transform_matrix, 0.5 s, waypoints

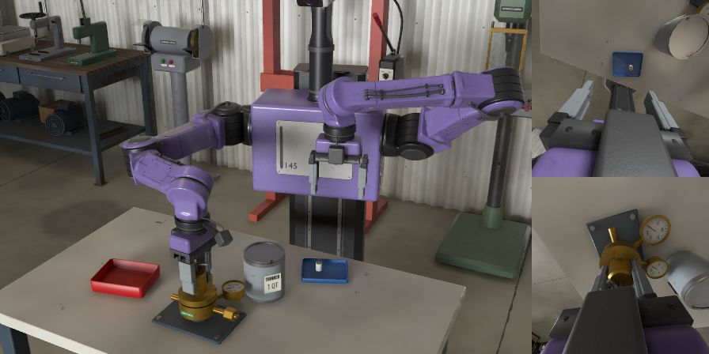R 582 -156 904, 0 0 -100, -96 28 0, 40. L 346 94 1030, 0 0 -100, 0 -100 0, 94. Base. Camera 1606 274 1607, -89 -24 -39, -26 97 -2
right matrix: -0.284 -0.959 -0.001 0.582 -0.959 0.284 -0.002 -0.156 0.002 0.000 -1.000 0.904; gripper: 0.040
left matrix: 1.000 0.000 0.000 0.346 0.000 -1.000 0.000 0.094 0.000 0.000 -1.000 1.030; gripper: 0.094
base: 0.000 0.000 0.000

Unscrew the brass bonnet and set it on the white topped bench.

right matrix: -0.882 -0.471 -0.004 0.581 -0.471 0.882 -0.001 -0.155 0.004 0.001 -1.000 0.902; gripper: 0.061
left matrix: 1.000 0.000 0.000 0.346 0.000 -1.000 -0.001 0.094 0.000 0.001 -1.000 1.029
base: 0.000 0.000 0.001
